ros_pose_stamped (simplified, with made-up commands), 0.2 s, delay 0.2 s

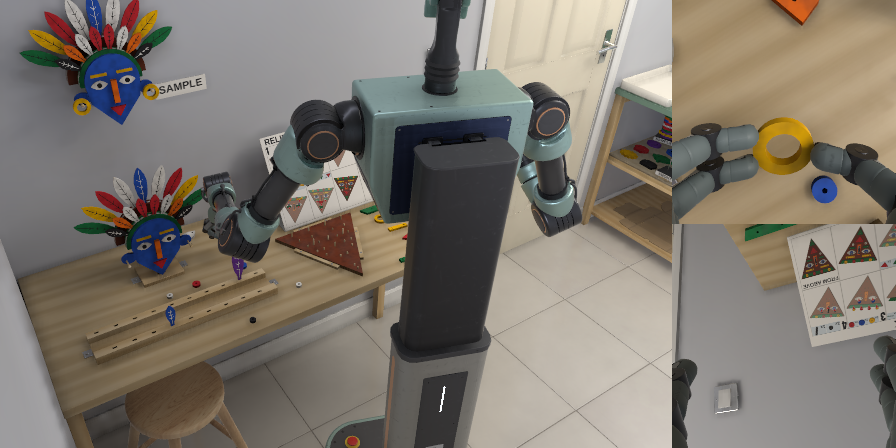R 527 -238 1142, 77 19 -60, -15 98 12, 126, tips 0 -75 146, 12 74 147, -12 74 147. L 505 426 849, 32 -6 -95, -26 -97 -3, 34, tips 0 26 130, 12 -24 130, -12 -25 131. Base. Camera -1028 451 1979, 79 -18 -58, -22 -98 1
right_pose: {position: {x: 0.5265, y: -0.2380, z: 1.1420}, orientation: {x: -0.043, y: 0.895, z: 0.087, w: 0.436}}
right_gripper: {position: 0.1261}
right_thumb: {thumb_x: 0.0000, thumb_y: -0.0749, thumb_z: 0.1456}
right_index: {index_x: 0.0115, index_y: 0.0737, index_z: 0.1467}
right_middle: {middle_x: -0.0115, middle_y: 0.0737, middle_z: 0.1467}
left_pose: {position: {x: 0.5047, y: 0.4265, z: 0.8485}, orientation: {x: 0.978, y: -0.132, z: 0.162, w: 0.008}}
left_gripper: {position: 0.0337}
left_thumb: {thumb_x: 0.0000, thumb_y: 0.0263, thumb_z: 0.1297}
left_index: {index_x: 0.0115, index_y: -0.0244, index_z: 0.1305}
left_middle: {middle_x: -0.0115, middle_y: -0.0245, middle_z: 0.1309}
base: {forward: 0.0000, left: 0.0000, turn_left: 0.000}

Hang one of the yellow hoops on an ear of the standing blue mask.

right_pose: {position: {x: 0.5264, y: -0.2379, z: 1.1421}, orientation: {x: -0.042, y: 0.895, z: 0.086, w: 0.436}}
right_index: {index_x: 0.0115, index_y: 0.0736, index_z: 0.1468}
right_middle: {middle_x: -0.0115, middle_y: 0.0736, middle_z: 0.1468}
left_pose: {position: {x: 0.4637, y: 0.4500, z: 0.8746}, orientation: {x: 0.952, y: -0.085, z: 0.293, w: 0.016}}
left_gripper: {position: 0.0186}
left_thumb: {thumb_x: 0.0000, thumb_y: 0.0206, thumb_z: 0.1273}
left_index: {index_x: 0.0115, index_y: -0.0206, index_z: 0.1293}
left_middle: {middle_x: -0.0115, middle_y: -0.0196, middle_z: 0.1294}
base: {forward: 0.0000, left: -0.0001, turn_left: 0.000}
